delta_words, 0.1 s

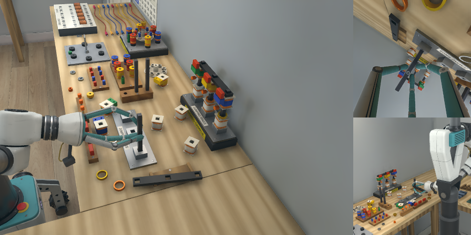R -65 537 554, 91 28 30, -33 7 94, 26, tips 0 -19 200, 17 10 200, -16 9 199. Base. Camera 630, 5 65 76, 100 -8 0

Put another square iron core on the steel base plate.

R close 1t500500500i500500500m500500500
